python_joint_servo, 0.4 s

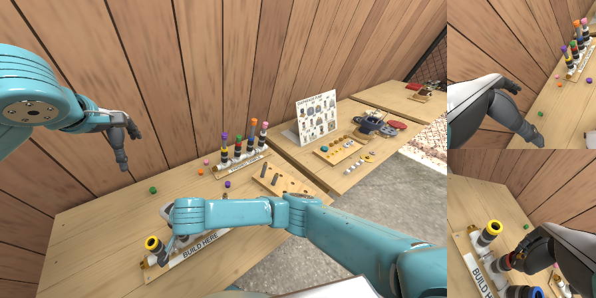R joints 47 5 -78 108 19 -85 48, 334 103 185, -2 -4 -100, 76 64 -5, 14, tips 15 31 125, 21 59 125, 4 60 126. L joints 79 41 -51 127 59 -109 67, 440 172 440, 0 0 -100, -100 0 0, 96, tips 15 12 123, 21 -106 124, 4 -106 125. Torso joints 399. Base. Camera 122 -14 701, 72 -13 -68, -17 -98 0
right.servo_j([0.814, 0.089, -1.370, 1.893, 0.327, -1.491, 0.830])
right.gripper.move(0.014)
right.move_thumb(0.015, 0.031, 0.125)
right.move_index(0.021, 0.059, 0.125)
right.move_middle(0.004, 0.060, 0.126)
left.servo_j([1.375, 0.723, -0.898, 2.209, 1.027, -1.911, 1.163])
left.gripper.move(0.096)
left.move_thumb(0.015, 0.012, 0.123)
left.move_index(0.021, -0.106, 0.124)
left.move_middle(0.004, -0.106, 0.125)
torso.move(0.399)
base.move(0.000, 0.000, 0.000)

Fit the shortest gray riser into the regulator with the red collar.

right.servo_j([0.804, 0.083, -1.371, 1.888, 0.306, -1.504, 0.855])
right.move_thumb(0.015, 0.030, 0.125)
right.move_index(0.021, 0.060, 0.125)
right.move_middle(0.004, 0.061, 0.126)
left.servo_j([1.359, 0.792, -0.981, 2.179, 0.995, -1.772, 1.120])
left.gripper.move(0.082)
left.move_thumb(0.015, 0.001, 0.124)
left.move_index(0.021, -0.094, 0.125)
left.move_middle(0.004, -0.094, 0.125)
torso.move(0.400)
